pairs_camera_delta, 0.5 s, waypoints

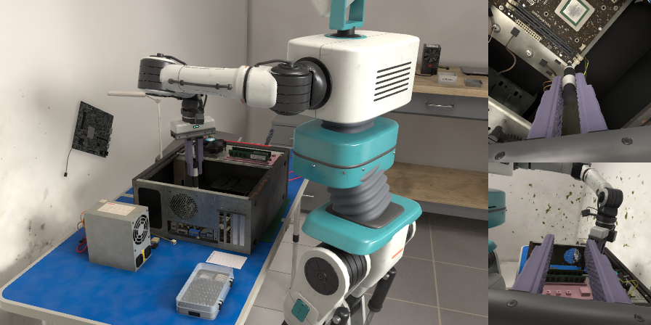R 117 -243 1631, -49 32 -81, -87 -19 45, 42. L -155 25 1498, 0 92 38, -88 18 -44, 17. Base. Camera 739, 1 -93 -38

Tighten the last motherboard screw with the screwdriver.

R: position x=+0 y=+0 z=+0 rotation rx=+0.4 ry=+0.2 rz=-0.1 | L: position x=-1 y=-2 z=-1 rotation rx=-0.2 ry=-0.7 rz=+0.1 grip=-17 | base forward=+0 left=+0 turn_left=+0.0
